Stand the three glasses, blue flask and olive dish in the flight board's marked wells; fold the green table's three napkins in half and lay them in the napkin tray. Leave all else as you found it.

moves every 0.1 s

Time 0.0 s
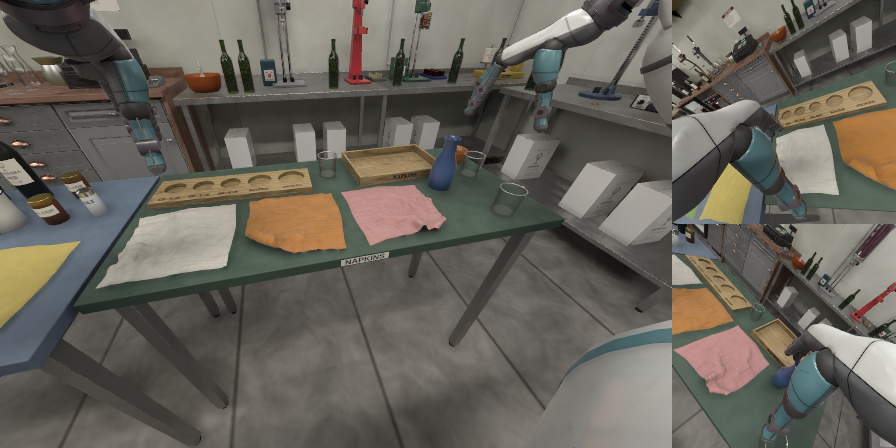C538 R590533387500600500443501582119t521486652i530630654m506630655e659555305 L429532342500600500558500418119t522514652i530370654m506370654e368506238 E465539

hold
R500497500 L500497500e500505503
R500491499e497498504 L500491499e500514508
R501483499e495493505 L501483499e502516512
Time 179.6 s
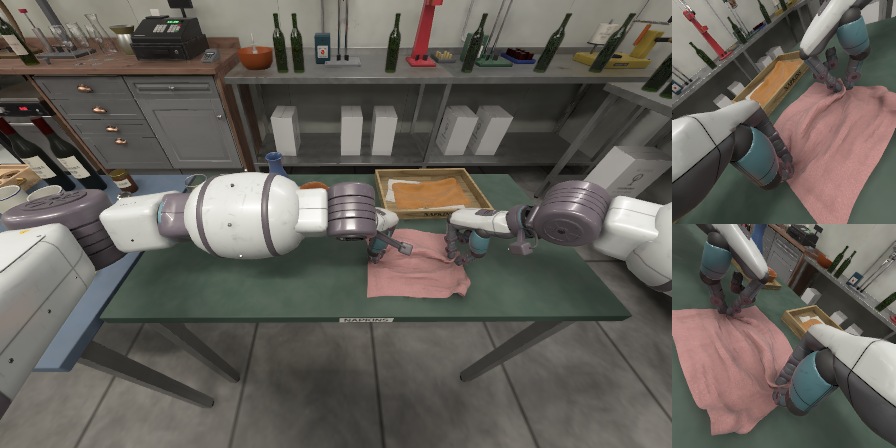C545 R575620346496600499451499587000t522535652i527554651m509556578e671548243 L527620346504600500453502412000t522462652i527446651m509444578e397570316 E500546

R499487499500513500500 L500487500500487499500t501494499
R499488499500516500500t500510498 L501488499500484500500e514498507
R500490500500514500500 L501490499500486501500t500498502i499492503m500501515
R500495500500508500500 L501495500500492501500t500495501i498489504
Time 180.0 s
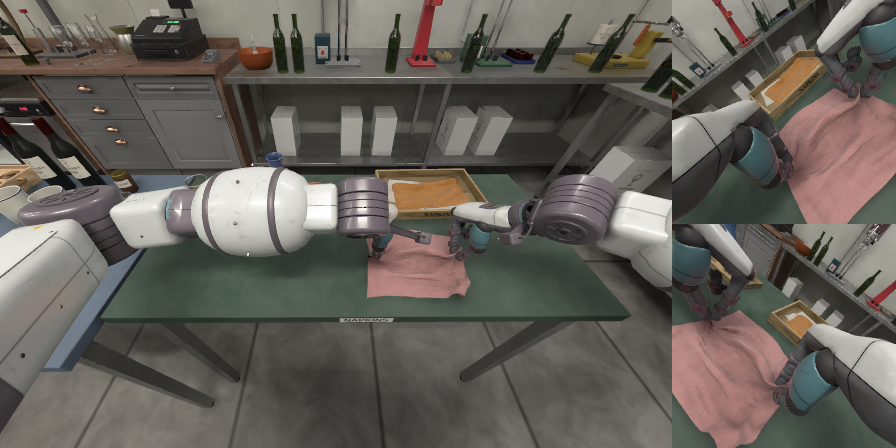C545 R575616346495600499467499595000t522535652i527554652m509556578e671547243 L527615347505600500469502405000t522462652i527447651m509444579e402570319 E500546

Lt500494500
Lt500493500
L500500500500500500500t500494500
Lt500494500i499496501
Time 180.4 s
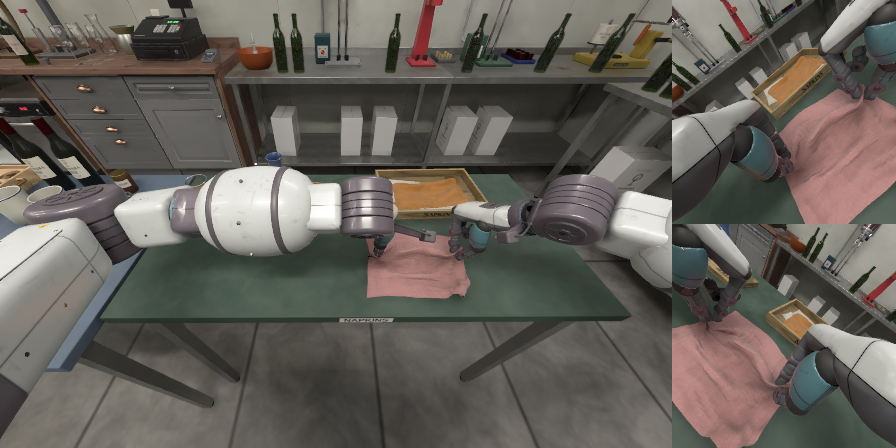C545 R575615346495600500471499596000t522535652i527554652m509556578e671547243 L527615346504600500473502404000t521455653i525437655m509445593e402570319 E500546

L500500499500498500500t500499500i498488502
L500501499500496500500t500504500i498486502
L500502499500493500500t500508500i498485501
L499502499500491500500t500511500i499487499
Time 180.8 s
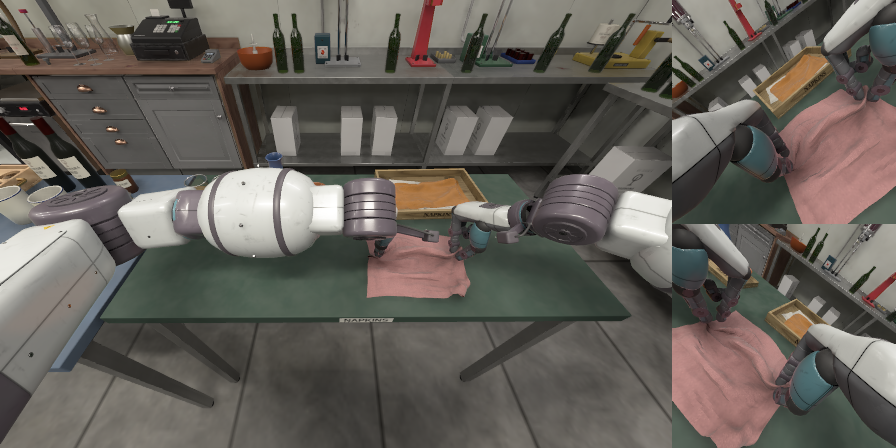C545 R575615346495600500471499596000t522535652i527554652m509556578e671547243 L527615346505600501479502402001t521457654i524426657m509445593e404571319 E500546

L500501498499490500500t500510500i499489498
L500501498499490500500i499494499
L500502498500490500500
L499502498500490500500
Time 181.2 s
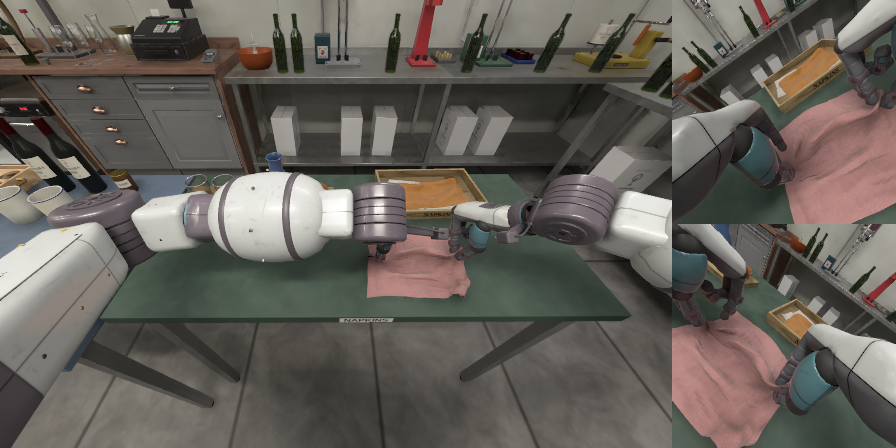C545 R575615346495600500471499596000t522535652i527554652m509556578e671547243 L527615345505600500493501400015t521467653i523417655m509445593e408574320 E500546

L500502498500491501500e510500504
L500501499500493501500
L500500499500496501500
hold
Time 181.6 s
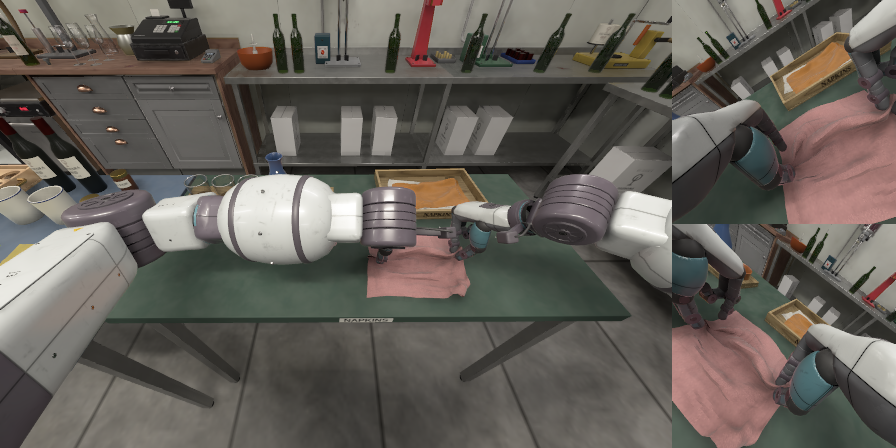C545 R575615346495600500471499596000t522535652i527554652m509556578e671547244 L527616345505600501503501400015t521467654i523417655m509445593e411574321 E500546

R500500500 L500500500
L500500500500500500500
hold
L500506500
L500513501499500500500
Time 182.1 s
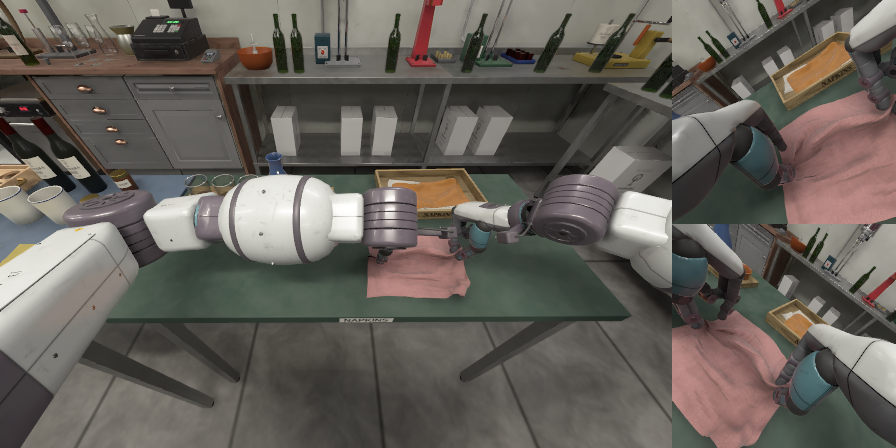C545 R575615346495600500471499596000t522535652i527554652m509556578e671547243 L527616345504600501503501400015t521467654i523417655m509445593e411574321 E500546

L500517501
L500516501
L500512500
L500508499
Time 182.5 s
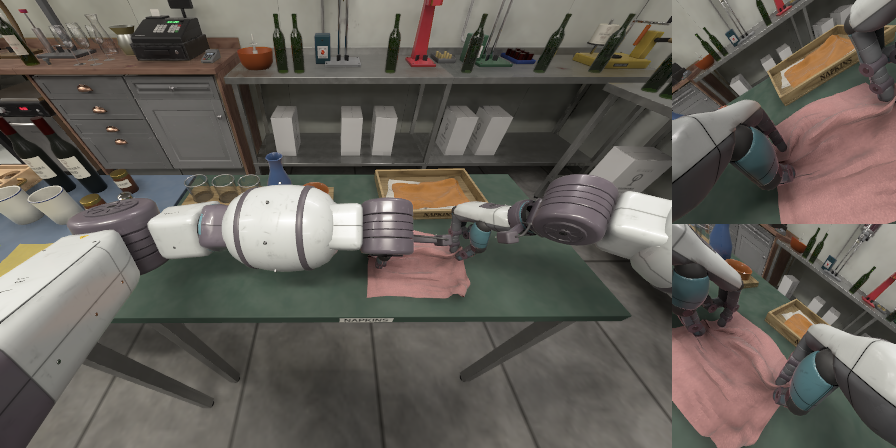C545 R575615346495600500471499596000t522535652i527554652m509556578e671547244 L527622345505600501503500400015t521467654i523417655m509445593e411577320 E500546

L500506499i500499500
L500505500
L500504500t500501500
hold
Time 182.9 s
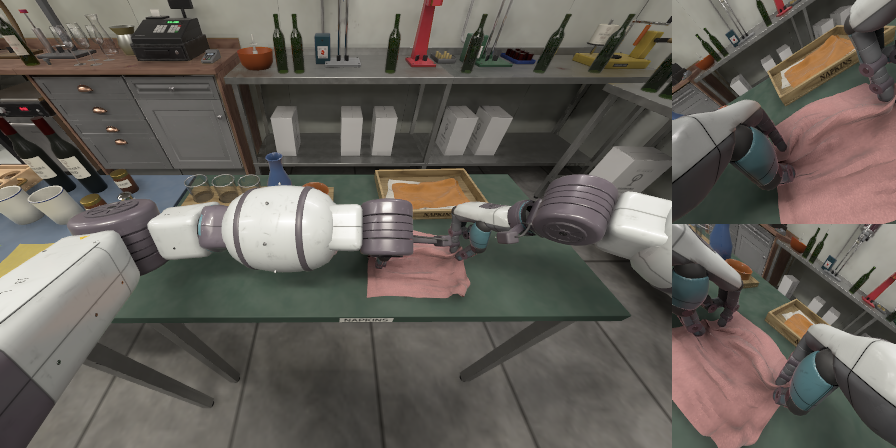C545 R575615346495600500471499596000t522535652i527554652m509556578e671547244 L527622345505600501503500400015t521467653i523417655m509445593e411578320 E500546

Li500499500
L500503499500500500500t500501500
hold
L500504500
hold
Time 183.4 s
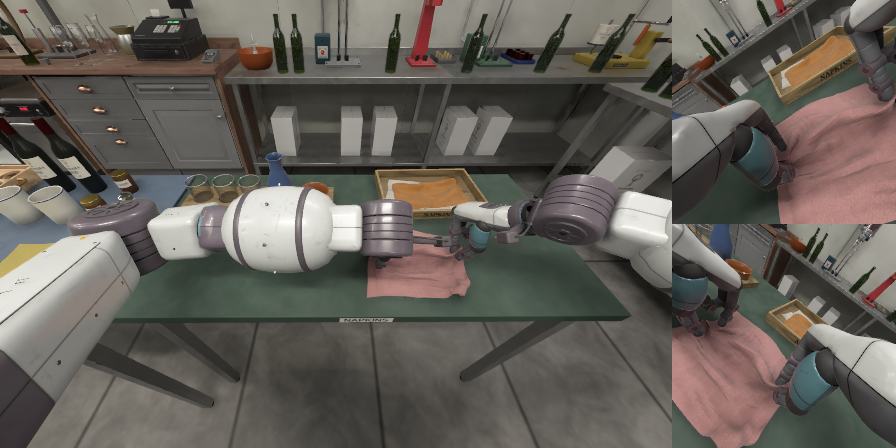C545 R575615346495600500471499596000t522535652i527554652m509556578e671547244 L527622345505600501503501400015t521467653i523417655m509445593e411578319 E500546

hold
Lt501502500i500499500
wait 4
L500503500499503500500t500497500i500503500
L500503500499507500500t500496500i500504500
L500503500500509500500
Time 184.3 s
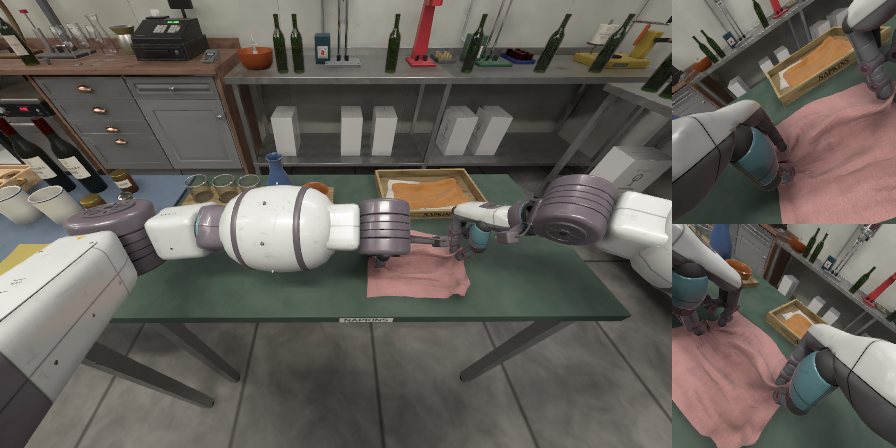C545 R575615346495600500471499596000t522535652i527554652m509556578e671547244 L527622346505600501499501400013t522465653i523418655m509445593e409577319 E500546

L500504499500510500500t500497500i501505500
L501503499499510500500t500497500i501505500
L501503499499510500500i501506500
L501504499500510500500t500497501i501507500
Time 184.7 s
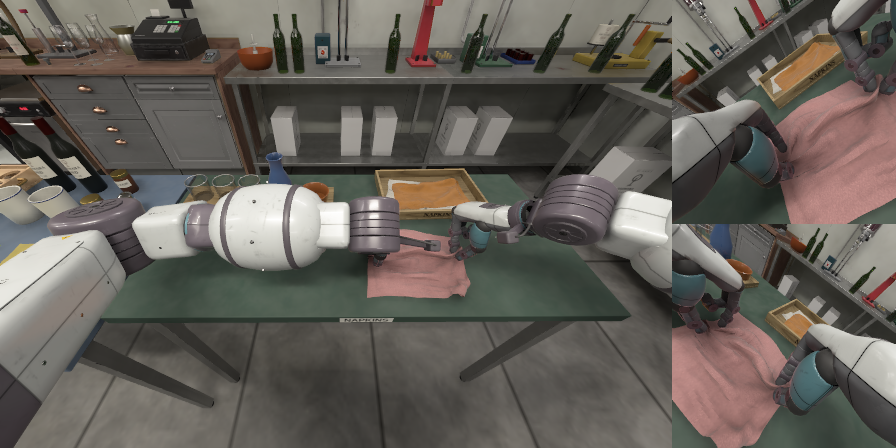C545 R575615346495600500471499596000t522535652i527554652m509556578e671547244 L527622346504600501486501401009t522462653i523420655m509445593e405576318 E500546

L500504499500510500500t500497500i501507499
L500503499499511500500t500496500i501508499
L500503499499511500500t499495500i501508499
L500503500500510500500
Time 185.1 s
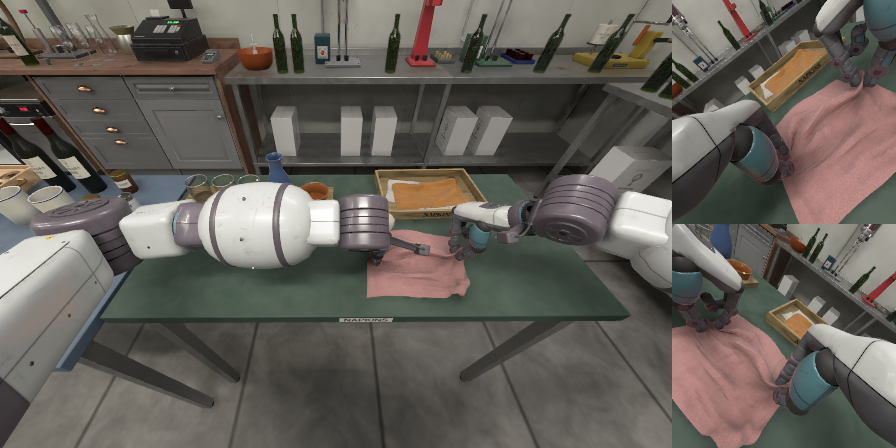C545 R575615346495600500471499596000t522535652i527554652m509556578e671547244 L527622346504600500472502404002t523459653i524427655m509445593e401575317 E500546

L500503500500510500500t499500500i501506500
L499503501500510500500i501505500
L499503501500510500500i501505500
L499503500500510500500i501506499
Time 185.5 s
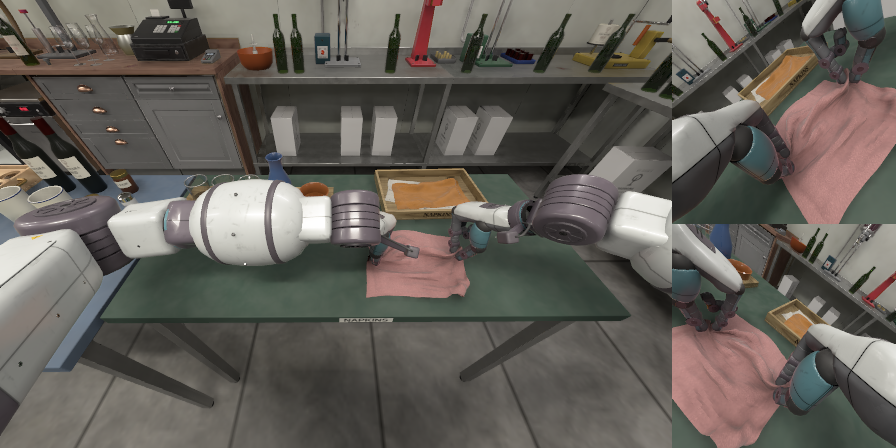C545 R575615346495600500471499596000t522535652i527554652m509556578e671547243 L527622346504600500459502409000t523458653i525432656m509445593e398573316 E500546

L500503499500510500500i501506499
L500503499499507500500i501506499
Lt498497499i500503499m500501499
Lt499493498i501507498m500501496
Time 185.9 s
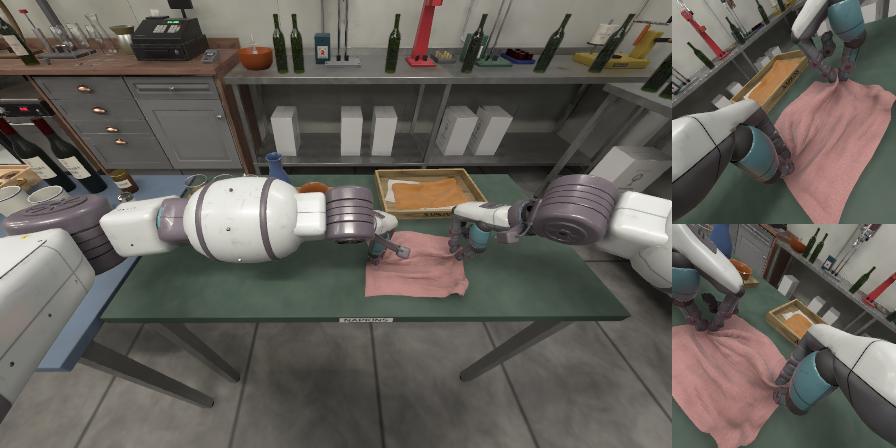C545 R575615346495600500471499596000t522535652i527554652m509556578e671547244 L527622345504600499451501413000t523457653i525435655m509445593e396572315 E500546

Lt499489497i501511496
Lt500489497i502511496m500500496
L499497501500499500500t500487497i502512496m500500496
L499490501500497500500m500500496
